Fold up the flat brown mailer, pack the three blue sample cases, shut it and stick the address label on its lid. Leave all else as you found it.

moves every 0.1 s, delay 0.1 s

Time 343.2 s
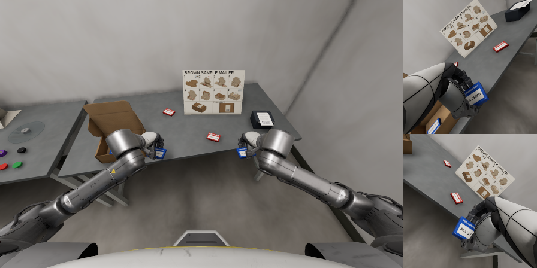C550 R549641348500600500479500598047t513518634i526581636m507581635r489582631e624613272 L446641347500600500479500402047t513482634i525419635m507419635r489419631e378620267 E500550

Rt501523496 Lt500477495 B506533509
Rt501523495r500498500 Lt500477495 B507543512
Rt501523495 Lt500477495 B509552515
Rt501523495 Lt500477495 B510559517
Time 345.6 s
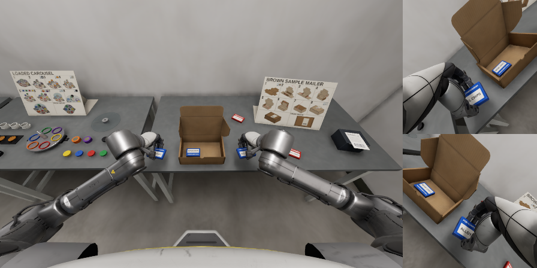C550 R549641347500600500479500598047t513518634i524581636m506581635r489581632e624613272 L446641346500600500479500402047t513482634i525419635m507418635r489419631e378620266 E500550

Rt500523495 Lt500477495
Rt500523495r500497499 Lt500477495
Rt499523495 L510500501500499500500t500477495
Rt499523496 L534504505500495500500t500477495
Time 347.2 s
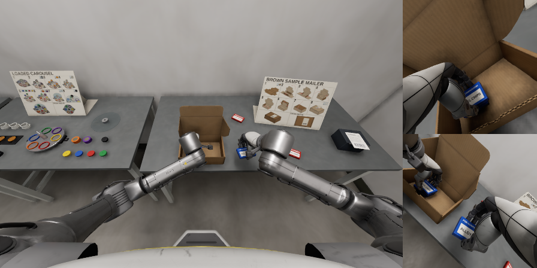C550 R549641347500600500479500598047t513518634i525581636m506581635r489581631e624613271 L490668368500600499501499400047t513482634i525419635m506419635r489419631e421632288 E500550

Rt499523495 Lt501477495
Rt499523495 L498500499t501477495r500503500
Rt499523495 Lt501477495
Rt499523495 Lt500486498i499508499m500504499r500502500
Rt499523495 Lt500498500i500501500m500501500r500501500
Rt499523495r501498500 Lt500501500i500499500m500499500r500500499
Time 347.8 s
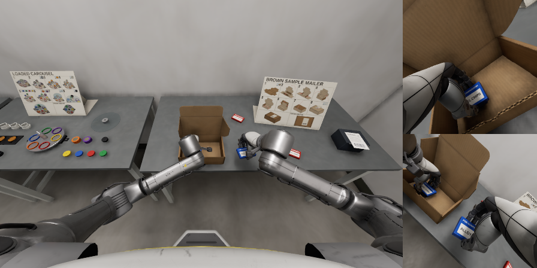C550 R549641347500600500479500598047t513518634i525581636m506581635r489581631e624613272 L489671368500600500501500400048t513483634i525419636m506418635r489419632e421633287 E500550

Rt499523495 Lr500499500
Rt499522495 Lt500500499i500499500m500499500r500499500
Rt499522495r500497500 L499500499t500501500i500499500m500499500r500498500
Rt499522495 Lt499504500i500496500m500496500r500496500
Rt499523496 Lt499506500i500494500m500494500r500493500
Rt499523496 Lt500503500
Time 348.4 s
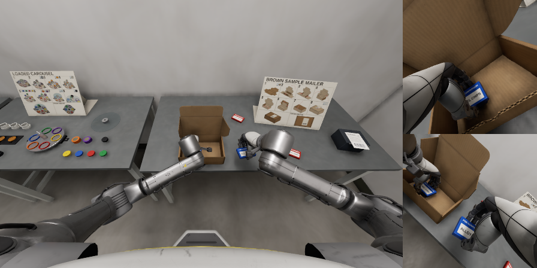C550 R549641347500600500479500598047t513518634i525581636m506581635r489582632e624613271 L489671368500600500501500400054t513486634i525416636m506416635r489416631e421633287 E500550

Rt499523496r500497499 Li500497500
Rt499523495 Lt500499500
Rt499523495
Rt499523495 L499492499
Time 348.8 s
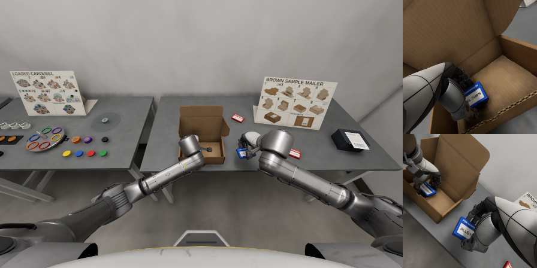C550 R549641347500600500479500598047t513518634i525581636m506581635r489581631e624613271 L489671368500600500501500400061t512488634i525411636m506411635r489410631e421633287 E500550

Rt499523495 L499473497
Rt499523495 L499457493
Rt499523495m500492497 L500451486e499494509
Rt499523495 L500456477e499497505
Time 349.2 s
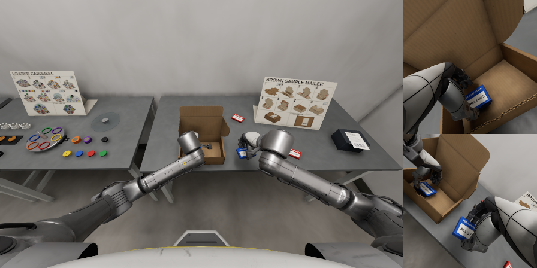C550 R549641347500600500479500598047t513518634i525581636m506581635r489581631e624613271 L489662367500600500501500400061t512488634i525411636m506411635r489410631e421632288 E500550

Rt499523495r500498500 L500465466e499502497
Rt499523495m500492498 L499477464
Rt499523495 L499488477
Rt499522495
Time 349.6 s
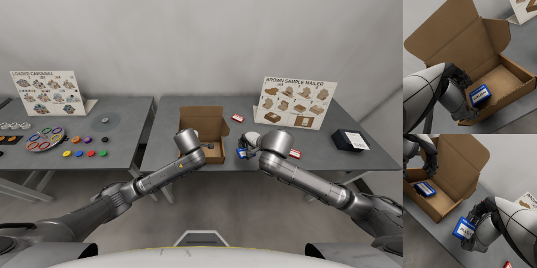C550 R549641347500600500479500598047t513518634i525581636m506581635r489582632e624613271 L489648355500600501501501400061t512488634i525411636m506411635r489410631e420633287 E500550

Rt499522496 L499499499
Rt499522496i498488498
Rt499522496
R497498499t499523496r500497500 L499499497
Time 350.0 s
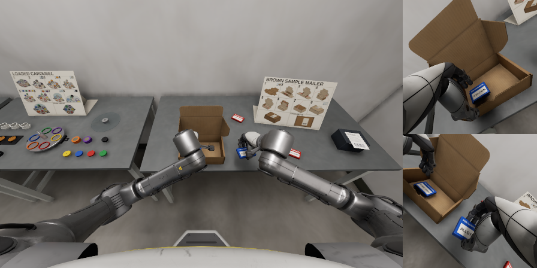C550 R549641347500600500479500598047t513518634i525581636m507581635r489582632e624613271 L489647353500600500501500400061t512488634i525411636m506411635r489410631e420633287 E500550

R477500501500502500500t499523496 L492498488500501500500
R451503504500504500500t499523495 L483497476500503500500
R432505506500506500500t499523495 L476496469500504500500
R427505506500506499500t499523495r500497499 L474496468500504500500
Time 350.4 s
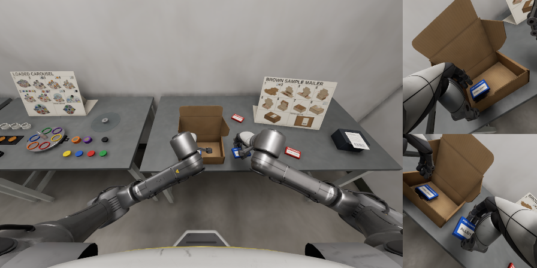C550 R539642348500600500482500598047t513518634i525581636m506581635r489581632e615618277 L486646349500600500499500400061t512488634i525411636m506411635r489410631e416634284 E500550

R429504506501506499500t499523495e433519534 L474496469500504500500e471500479
R431504506501506500500t499523495e434513530 L473496471500505500500
R431505506501506501500t499523495e433509526 L470495479499505500500
R432506507500506500500t499523495r500498500e433505522 L465495488499505500500
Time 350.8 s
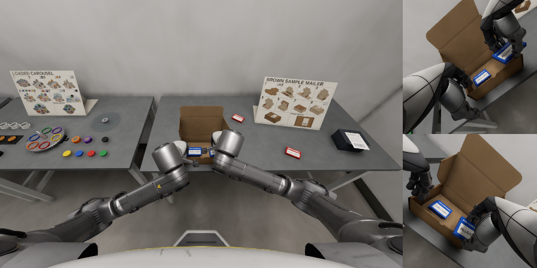C550 R512644351500600500491500600047t513518634i524581636m506581635r489581631e588627291 L476645337500600501493501400061t512488634i525411636m506411635r489410631e405634274 E500550

R444510519500505500500t499522495e445497520 L464495500499505500500
R460516534500503500500t499522495e461491519 L464495510500505500500
R480529538501502501500t499522496r500497500e481493512 L467496518500504500500
R495542531t498522496 L470496522500504501500
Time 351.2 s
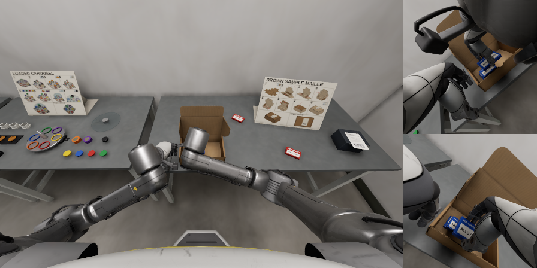C550 R488649359501600499498501600047t513518634i525581636m506581635r489582632e566627300 L462643336500600500486500401061t512488634i525411636m506411635r489410631e391629268 E500550

R503543518t498522496 L471495523500504501500
R504535506t498523496i500488498 L472494522501504500500
R503520500t498523495 L480496515
R502509498t498523495 L491498506
